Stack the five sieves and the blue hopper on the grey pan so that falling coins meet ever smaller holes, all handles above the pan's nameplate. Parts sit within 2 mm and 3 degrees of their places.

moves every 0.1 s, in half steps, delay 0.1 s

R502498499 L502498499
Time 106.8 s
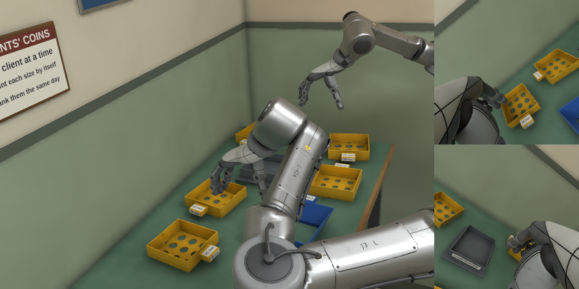C526 R562636583500600500418500557104t509490633i525612635m507613635r489613631e662615592 L496643473500600500582500443104t509510633i525388635m506387635r489387631e501619374

hold
Rr500489501
Rr499455493
Ri501500500r499437468
Rr500447443
Rr501476449
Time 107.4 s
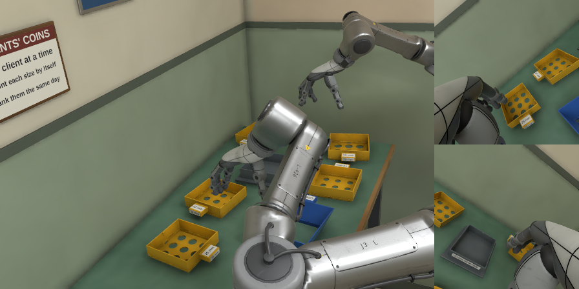C526 R562636583500600500418500557104t509490633i525612635m507613635r488568622e662615592 L496643473500600500582500443104t509510633i525388635m506387635r489387631e501619374

R501498497
hold
hold
B501499504
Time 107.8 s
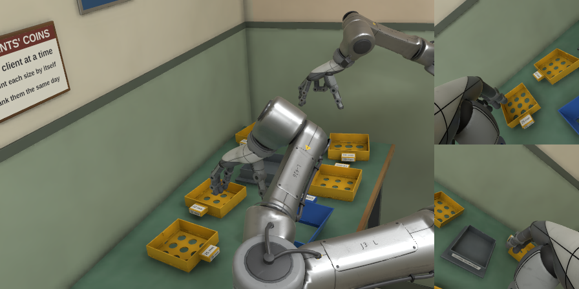C526 R562636583500600500418500557104t509490633i526612635m507613635r489544572e662615592 L496643473500600500582500443104t509510633i525388635m506387635r489387631e501619374

B505495516
B510490532
B514486547
B518482558
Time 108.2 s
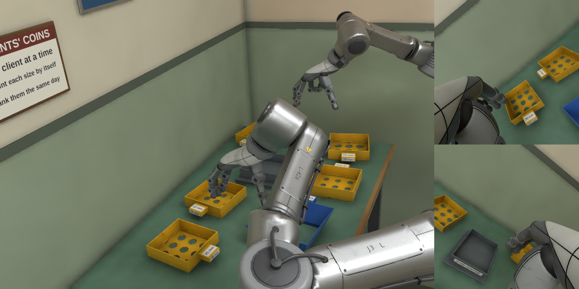C526 R555636581500600500415500553104t509490633i526612635m507613635r489544572e654615595 L494642468500600500585500447104t509510633i525388635m506387635r489387631e504619370

B521480567
L503498496 B523478573
B523478574
B522479570
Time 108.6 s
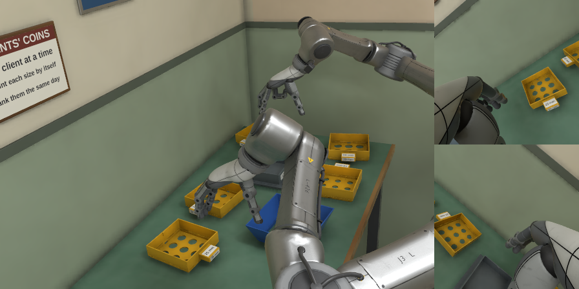C526 R527637573500600500407500536104t509490633i526612635m507613635r489544572e621615605 L488643451500600500593500463104t509510633i525388635m506387635r489387631e516619356

B520481563
B517484553
B513488540
B507493524
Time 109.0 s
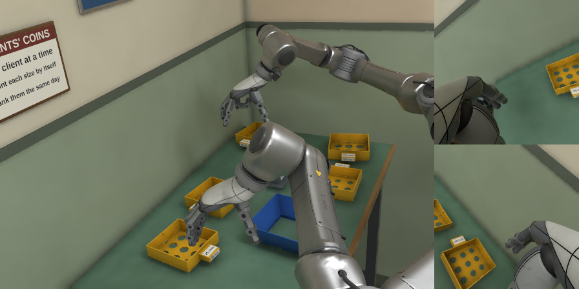C526 R500637560500600500402500519104t509490633i526612635m507613635r489544572e588615609 L484643433500600500598500481104t509510633i525388635m506387635r489387631e530619344

hold
hold
hold
hold
